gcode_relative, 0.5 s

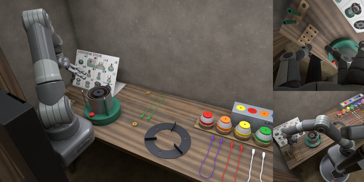R 430 461 1020, 0 -2 -100, 68 -73 2, 42, tips 0 -34 176, 30 124 157, 0 31 178, -30 124 157. Base. Camera -260 -678 1764, 64 50 -58, 57 -82 -8

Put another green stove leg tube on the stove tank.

G91 G1 X2.2 Y110.5 Z-28.0 A0.6 B0.2 C-1.0 S41.6
